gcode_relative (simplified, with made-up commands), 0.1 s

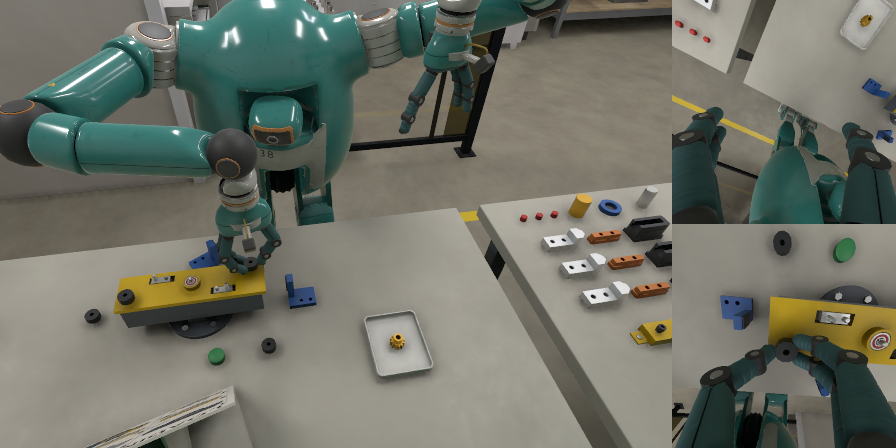R 419 -91 955, 0 0 -100, 13 -99 0, 16, tips 0 -17 145, 12 18 146, -12 16 146. L 300 270 1152, 1 0 -100, 42 -91 1, 126, tips 0 75 145, 12 -74 147, -12 -74 147. Base. Camera 939 -50 1548, -69 15 -70, 20 98 2

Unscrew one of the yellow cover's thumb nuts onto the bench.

T1 G91 G1 X0.3 Y-0.4 Z0.0 A0.2 B0.1 C12.4 S1.0
